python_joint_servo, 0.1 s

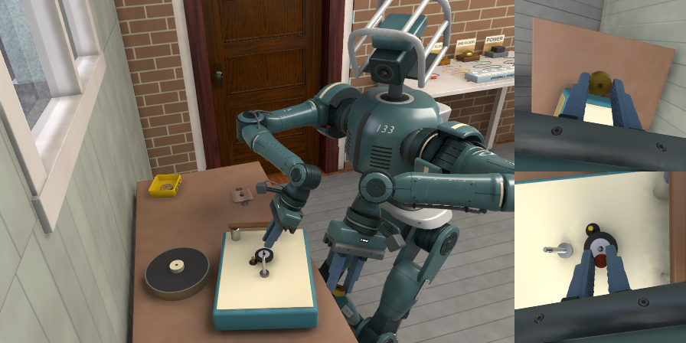R joints 92 7 -95 97 -115 96 112, 473 18 132, 46 -17 -87, -37 -93 -1, 15. L joints 132 63 -123 115 -95 74 123, 487 313 230, 44 9 -89, 86 -31 40, 27. Torso joints 351. Base. Camera 885 733 818, -42 -76 -50, -86 51 -6
right.servo_j([1.614, 0.116, -1.652, 1.695, -2.013, 1.674, 1.950])
right.gripper.move(0.015)
left.servo_j([2.299, 1.099, -2.142, 2.006, -1.662, 1.289, 2.146])
left.gripper.move(0.027)
torso.move(0.351)
base.move(0.000, 0.000, 0.000)

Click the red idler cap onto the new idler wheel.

right.servo_j([1.614, 0.119, -1.652, 1.688, -2.014, 1.670, 1.941])
right.gripper.move(0.000)
left.gripper.move(0.000)
